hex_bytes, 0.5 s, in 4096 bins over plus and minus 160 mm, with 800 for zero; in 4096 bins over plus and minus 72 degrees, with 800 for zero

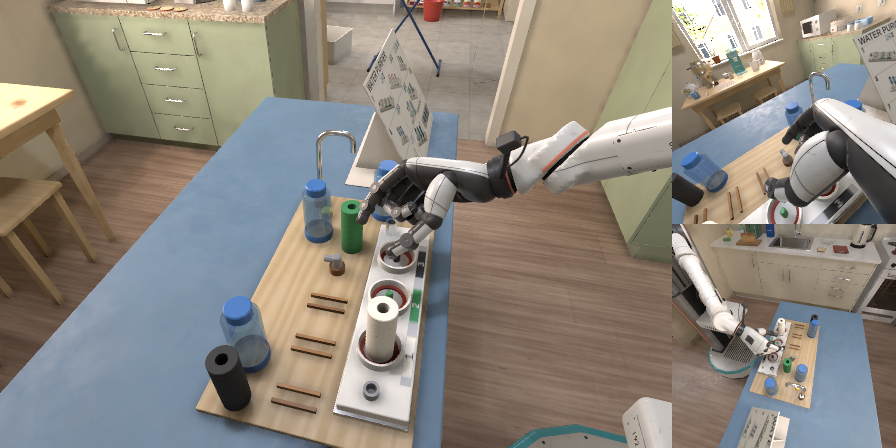R 65 453 494, -68 63 -37, -48 0 88, 45, tips 21 21 176, 21 112 178, 9 62 105, -14 58 93, -30 55 85. Base. Camera 606, -1 66 75, 100 2 0

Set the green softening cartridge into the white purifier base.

70ABFB6CA64080797BAB5800800800800800800800800800800800800800800800800800800
